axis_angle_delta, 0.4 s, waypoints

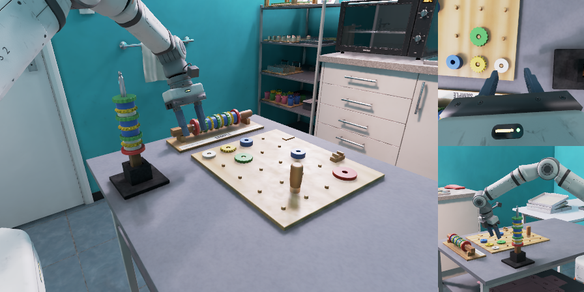R 598 332 99, 4 -38 -92, -99 -10 0, 51. Base. Camera 227 -328 389, 51 75 -42, 81 -58 -4

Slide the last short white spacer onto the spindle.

position: 3.2 -1.9 -3.8; rotation: 0.80 0.04 -0.60 3.0
base: 0.0 0.0 0.0
